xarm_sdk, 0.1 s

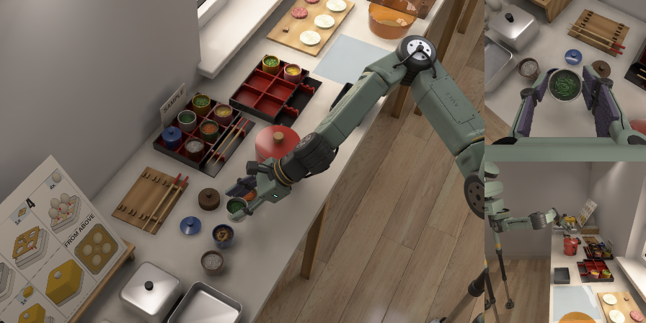R 733 270 136, 54 41 -73, 60 -80 0, 53. Base. Camera 335 884 1247, 32 -52 -79, -84 -54 1
arm.set_servo_cartesian([732.9, 269.7, 135.8, -179.8, -42.8, 36.5])
arm.set_gripper_position(378)
base.move(0.0, 0.0, 0.0)

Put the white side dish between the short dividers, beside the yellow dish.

arm.set_servo_cartesian([776.4, 227.3, 135.8, -180.5, -42.8, 32.0])
arm.set_gripper_position(322)
base.move(0.1, 0.0, 0.0)
